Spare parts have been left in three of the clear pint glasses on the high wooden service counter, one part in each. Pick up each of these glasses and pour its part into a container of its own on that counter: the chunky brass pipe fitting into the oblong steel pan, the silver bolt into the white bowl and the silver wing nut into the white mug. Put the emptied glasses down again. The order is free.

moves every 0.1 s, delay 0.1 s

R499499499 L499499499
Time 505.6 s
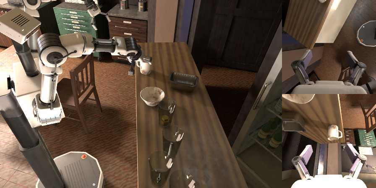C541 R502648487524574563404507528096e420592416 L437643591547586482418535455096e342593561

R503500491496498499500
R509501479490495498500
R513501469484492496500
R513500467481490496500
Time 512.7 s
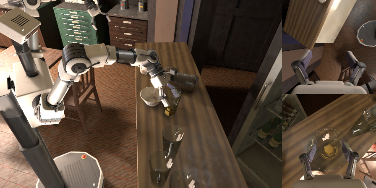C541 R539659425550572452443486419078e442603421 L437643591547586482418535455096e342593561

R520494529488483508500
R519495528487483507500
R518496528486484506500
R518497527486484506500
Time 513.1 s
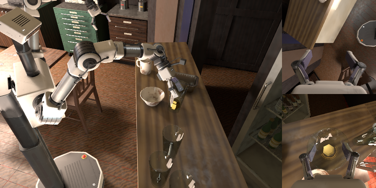C541 R548658436552570451464466413078e448608433 L437643590547586482418535455096e342593561

R517498527486484506500
R517498525485484505500
R516498524484485504500
R515498523484485504500
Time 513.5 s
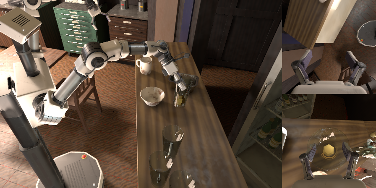C541 R555658446556565450485448416078e452615442 L437643591547586482418535455096e342593561

R514499522484485503500
R513499520483485502500
R512500519482486501500
R511500518482486501500
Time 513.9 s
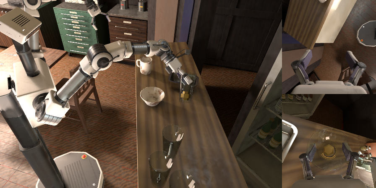C541 R562658455564557448502431428078e455620449 L437643591547586482418535455096e342593561

R510501517482487500500
R509501514482488500500
R508502512482489499500
R506501510484491499500
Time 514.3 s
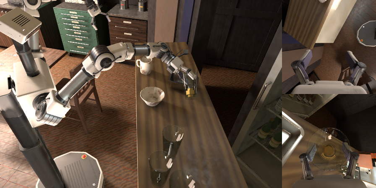C541 R566659461572545447513416447078e456624454 L437643591547586482418535455096e342593561

R503501506488493498500
R500500503492496499500
hold
R498498500
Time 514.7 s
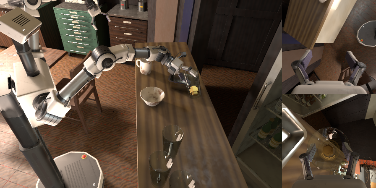C541 R568660463577537448516410460078e457625456 L437643591547586482418535455096e342593561

hold
hold
R498498499
hold
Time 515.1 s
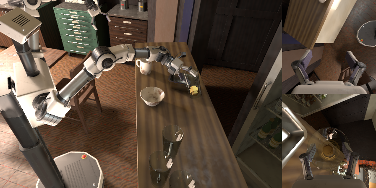C541 R568660464577537447516410460078e457625456 L437643591547586482418535455096e342593561

hold
R497497498
hold
hold
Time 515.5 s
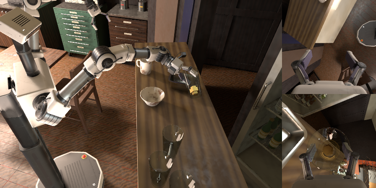C541 R568660463577537447516410460078e457625456 L437643591547586482418535455096e342593561

hold
R497500503491500498500
R497500507483500497500
R496501511478500497500
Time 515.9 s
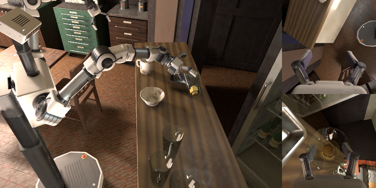C541 R568661464577533446515407466078e457627458 L437643590547586482418535455096e342593561

R497500511478500497500
R497499510479500497500
R496498509480500497500
R496497506482500497500
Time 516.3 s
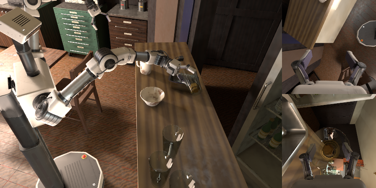C541 R568661468578514439512401492078e458633463 L437643591547586482418535455096e342593561

R497498504486500497500
R498497503488500498500
R498496503489500498500
R498495503488500498500
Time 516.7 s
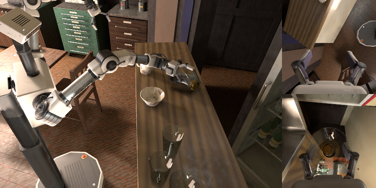C541 R567661470578501437509401510078e459636466 L437643591547586482418535455096e342593561

R497495503489500498500
R497495503489500498500
R497495503489500499500
R498495503488500499500
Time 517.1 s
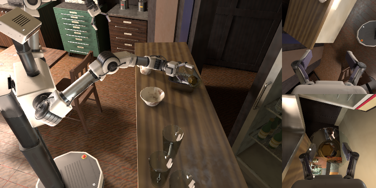C541 R567659472578490438507403524078e460638467 L437643591547586482418535455096e342593561

R498495504489500498500
hold
R498498500497500499500
hold
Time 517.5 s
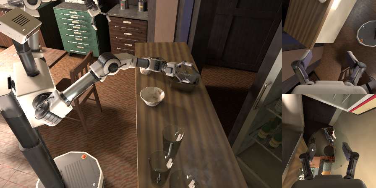C541 R567658474578482440505406535078e460640468 L437643591547586482418535455096e342593561

R498499498
hold
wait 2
R499499499
hold
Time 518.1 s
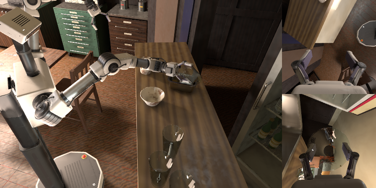C541 R567659473578482440506407535078e460640467 L437643591547586482418535455096e342593561

hold
hold
R492496487506502498500
R486494476513504497500
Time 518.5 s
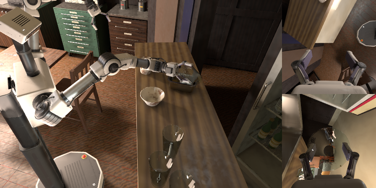C541 R567659473578482440506406535078e460640467 L437643591547586482418535455096e342593561

R482492469518506496500
R481493470519507495500
R482494472520508495500
R484495474520509495500
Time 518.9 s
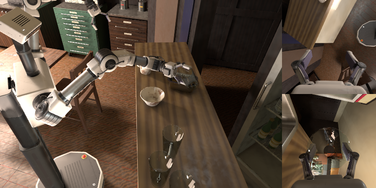C541 R561657463573493432502401513078e457631463 L437643590547586482418535455096e342593561

R486496476519509495500
R486497477519509494500
R485497477519508494500
R485497477519508494500
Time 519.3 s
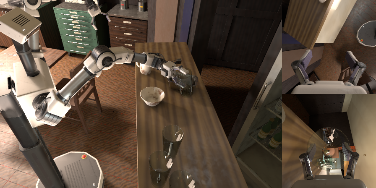C541 R556656455565507424495401487078e455625459 L437643591547586482418535455096e342593561

R485496478519508494500
R485497478518509494500
R486498479518509494500
R486498479518509494500
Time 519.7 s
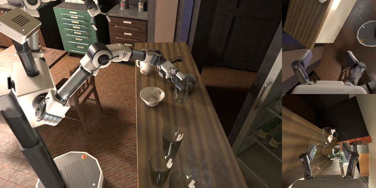C541 R551656447557521421485408464078e452619454 L437643591547586482418535455096e342593561

R486498479519509494500
R486498479518509493500
R485498479518510493500
R485498479518510493500
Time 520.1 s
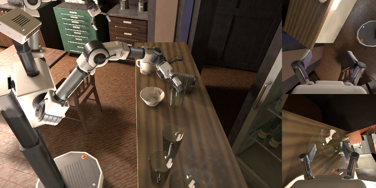C541 R546656439551536422472421446078e450613447 L437643591547586482418535455096e342593561

R485498479518510493500
R486498479518509492500
R486499479517509492500
R485499479517509492500
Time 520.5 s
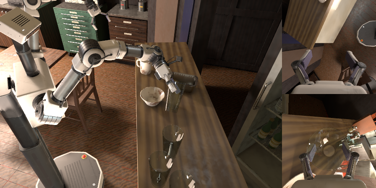C541 R542656432546549426458439433078e446608437 L437643591547586482418535455096e342593561

R485500479517510492500
R485500479518510492500
R486501479517509491500
R485502479517509491500
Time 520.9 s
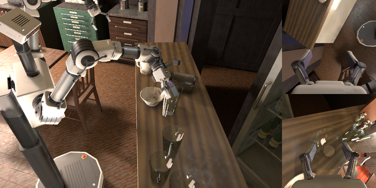C541 R537656424543561433444460427078e442603426 L437643591547586482418535455096e342593561

R486505480517509490500
R486508481517509490500
R488515483516508490500
R490521486514508491500
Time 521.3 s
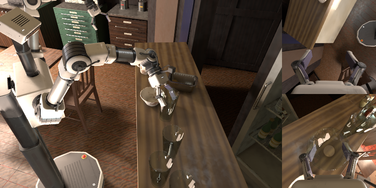C541 R532659417545569443432485428078e438601413 L437643590547586482418535455096e342593561

R493523491510506493500
R496521496506503496500
R497516500
R497510501
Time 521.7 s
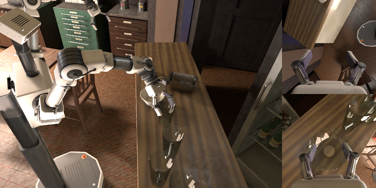C541 R531668413547572449427500432078e438602407 L437643590547586482418535455096e342593561

hold
hold
R498499500
hold
